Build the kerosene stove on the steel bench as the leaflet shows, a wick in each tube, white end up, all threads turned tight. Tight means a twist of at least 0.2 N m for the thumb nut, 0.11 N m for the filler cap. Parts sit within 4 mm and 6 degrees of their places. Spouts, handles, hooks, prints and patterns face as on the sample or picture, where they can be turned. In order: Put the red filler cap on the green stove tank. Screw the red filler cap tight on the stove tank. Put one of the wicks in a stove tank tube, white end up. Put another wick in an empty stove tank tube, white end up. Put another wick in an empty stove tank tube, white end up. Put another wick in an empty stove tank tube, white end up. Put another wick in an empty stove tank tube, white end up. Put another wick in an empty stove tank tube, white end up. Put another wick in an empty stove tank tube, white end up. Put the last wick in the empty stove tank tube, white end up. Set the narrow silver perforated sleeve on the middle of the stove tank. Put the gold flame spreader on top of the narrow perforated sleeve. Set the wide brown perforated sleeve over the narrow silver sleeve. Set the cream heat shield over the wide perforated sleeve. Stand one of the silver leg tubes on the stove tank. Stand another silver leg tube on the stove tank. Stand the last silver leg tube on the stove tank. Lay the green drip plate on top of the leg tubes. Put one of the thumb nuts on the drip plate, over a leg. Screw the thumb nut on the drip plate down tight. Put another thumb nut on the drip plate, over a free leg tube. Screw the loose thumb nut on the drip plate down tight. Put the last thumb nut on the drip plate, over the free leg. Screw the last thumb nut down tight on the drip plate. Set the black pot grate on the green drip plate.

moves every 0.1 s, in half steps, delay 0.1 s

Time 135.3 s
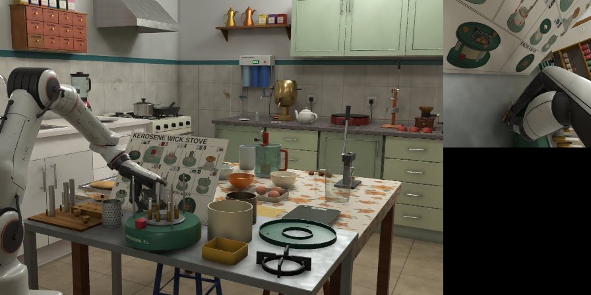C508 R442610610508591458598500519000t521553676i522583679m508562606r486557593l469555585e386504534

R498502504i500497499
R496500506500490500500i500498500
R494498506500476500500
R494498504504468502500i500499500
R494498502508466502500
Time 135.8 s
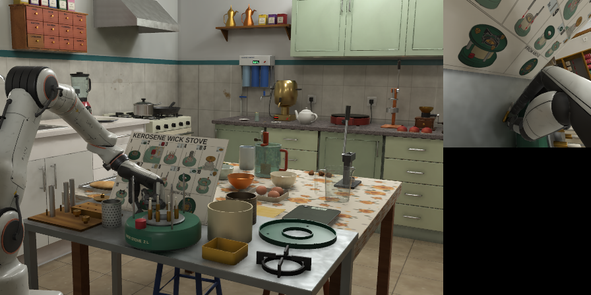C508 R442610612514591460594500533000t521553676i523581678m509562605r486557593l469555585e385502531

R494498502510466504500
R492498502510466506500
R494498500512466507500
R494498500512466507500
R492498500512466507500
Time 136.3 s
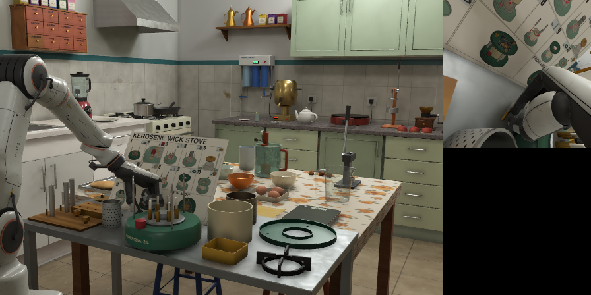C508 R440610613520594473581500559000t521553676i523580678m509562605r486557594l469555585e383497521

R492498500510466510500
R494498498510468510500
R496498498510468510500
R494498500511474512500
R494498502511484514500
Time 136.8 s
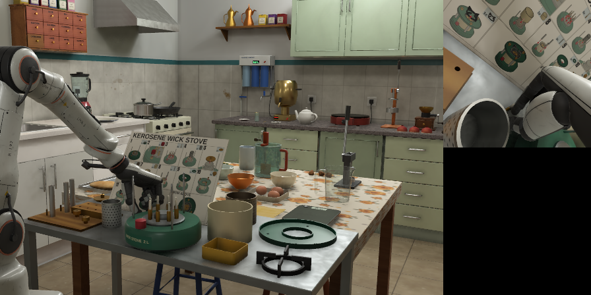C508 R438610615517598488558500582000t521553676i523580678m509562605r486557594l469555585e383493508

R494498502511492516500
R494498502509496516500
R494496502509500516500
R494496502511500516500
R494498502511500516500
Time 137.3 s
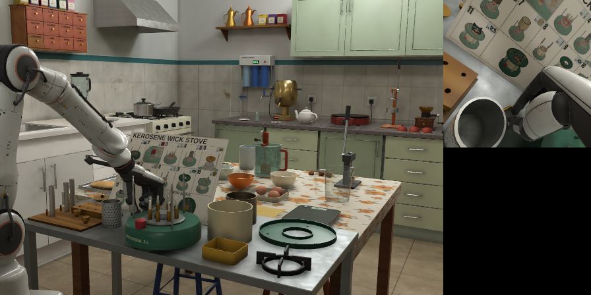C508 R436610616504600497554500584000t521553676i523580678m509562605r486557594l469555585e384492505

R494500502511500516500
R494498504509500512500
R492498504
R490498506502502502500
R490500504
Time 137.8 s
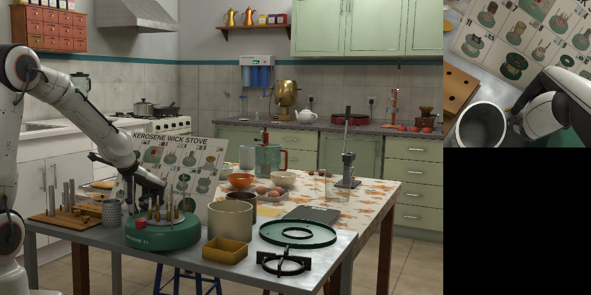C508 R433610618496600503554500584000t521553676i523580678m509562605r486557594l469555585e384492505

R494498502
hold
hold
hold
R500496496
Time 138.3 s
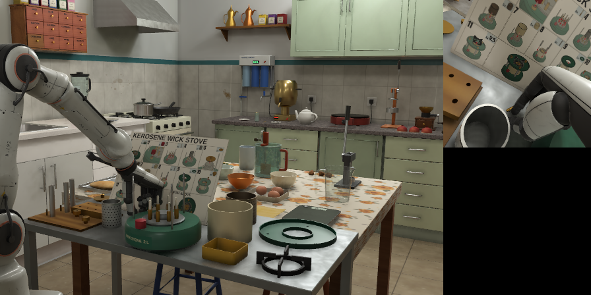C508 R433610618496600503555500584000t521553676i523580678m509562605r486557594l469555585e384492505

R502490494
R502474496
R502460500500498500500
R502460502500488500500
R504468504498476498500
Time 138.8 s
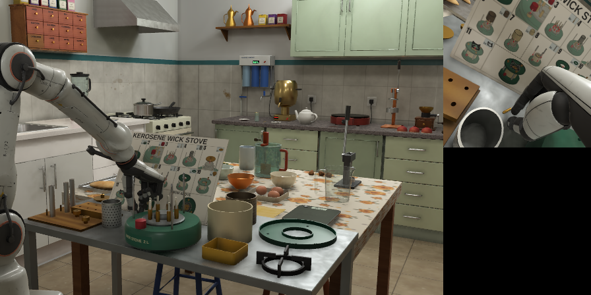C508 R433603618496600503552499586000t521553676i523580678m509562605r486557594l469555585e383491502

R504478506498468498500
R504482506500466500500
R504486506500466500500
R504486506500464498500
R504486506500464498500
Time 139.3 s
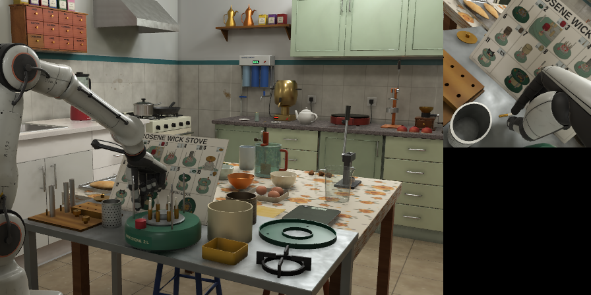C508 R434599620497600501526500597000t521553676i523580678m509562605r486557594l469555585e385492503

R504486506502464498500
R504484506502464500500
R506484506500464500500
R506486508500466498500
R506488508500466498500
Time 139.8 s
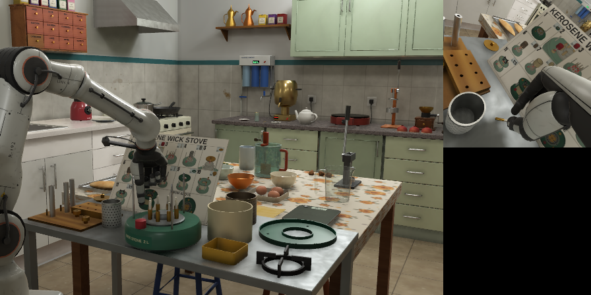C508 R436595622499600501492499600000t521553676i523580678m509562605r486557594l469555585e390493508

R504488506500464500500
R506488506498466500500
R508494510498476500500
R509500514500486500500
R506502508
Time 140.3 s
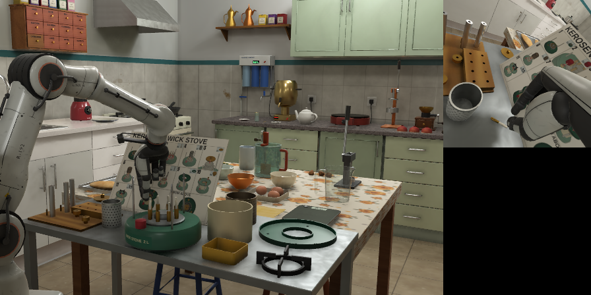C508 R438593625500600500464500593000t521553676i523580678m509562605r486557594l469555585e396497516

hold
hold
hold
Rt500498501i499504501
Rt499484504i498520504
Rt500460504i497544503
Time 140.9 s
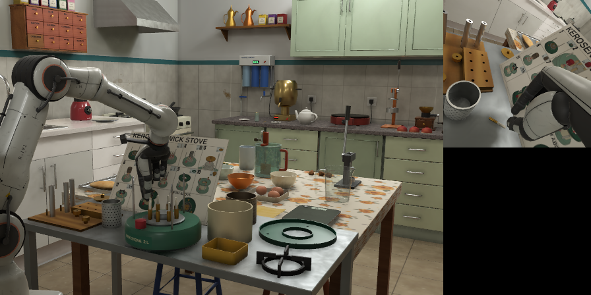C508 R438593626500600500464500593000t521551677i522583679m509562606r486557594l469555585e397497516

Rt501452501i497548500
Rt502454496i500544495
Rt501469494i502525495
Rt500483496i502514497
hold
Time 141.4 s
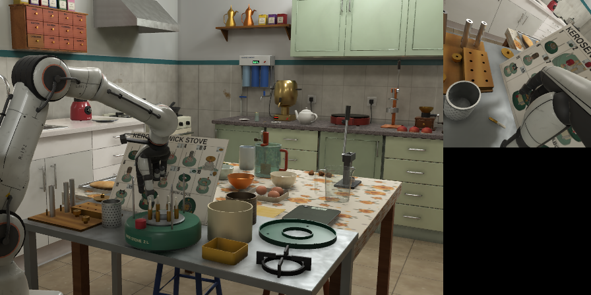C508 R438593626500600500464500593094t522488676i521646677m508562606r486557594l469555585e397497516

hold
R500504500t500510501i500495501
R500508500t500514501i500490501
R500510500t500515501i500488501
R500510498t500512500i500491499
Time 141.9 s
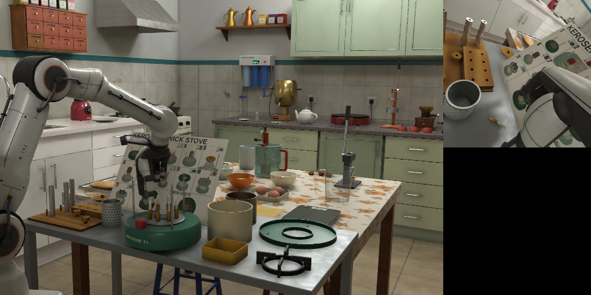C508 R438595626499600500464500593079t522498677i522636679m508562606r486557594l469555585e397498517

R500510498t500513500i500491499
R500510498500500498500t500513500i500489500
R500510500t500512500i500487500
R498510500t500510499i500487500
R500510500t500509495i500488494
